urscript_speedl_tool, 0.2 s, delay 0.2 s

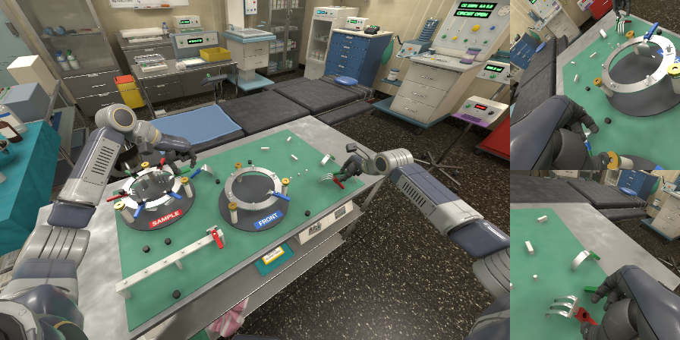R 339 533 537, -32 94 13, 37 0 93, 17, tips 15 24 124, 15 69 125, 6 43 74, -10 40 66, -21 39 60. L -234 436 477, 0 100 0, -80 0 -60, 17, tips 14 -24 124, 15 -70 126, 6 -43 74, -10 -40 66, -21 -39 59. Base. Camera 605, 0 68 73, 100 0 0

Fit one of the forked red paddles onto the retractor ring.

speedl(in_tool([-0.001, 0.000, 0.043, 0.00, 0.00, 0.00]), a=5) # right
rq_move(236) # right
set_thumb([0.000, -0.010, -0.002]) # right
set_index([0.000, 0.009, -0.001]) # right
set_middle([0.000, 0.002, -0.005]) # right
set_ring([-0.001, 0.000, -0.005]) # right
set_little([-0.002, 0.000, -0.006]) # right
speedl(in_tool([-0.022, -0.181, 0.183, 0.00, 0.01, -0.20]), a=5) # left
rq_move(210) # left
set_thumb([0.000, 0.000, 0.000]) # left
set_index([0.000, 0.000, 0.000]) # left
set_middle([0.000, 0.000, 0.000]) # left
set_ring([0.000, 0.000, 0.000]) # left
set_little([0.000, 0.000, 0.000]) # left
set_base([0.000, 0.000, 0.00])
